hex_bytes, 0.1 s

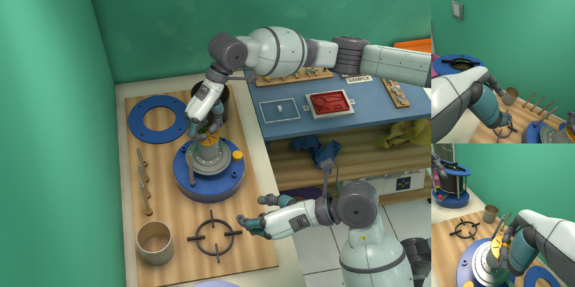R -35 1032 784, 8 98 -16, -79 -3 -62, 2, tips 24 41 133, 27 71 136, 9 55 79. L 83 970 511, -53 64 55, 73 0 69, 31, tips 21 -23 153, 22 -94 155, 9 -55 93. Base. Camera 2049, -1 81 59, 100 1 0

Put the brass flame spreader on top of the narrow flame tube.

8067FA7AF800800800F938008008007FD80D7FC800800800800800800800800800BCD800800800800800800800800800800800800
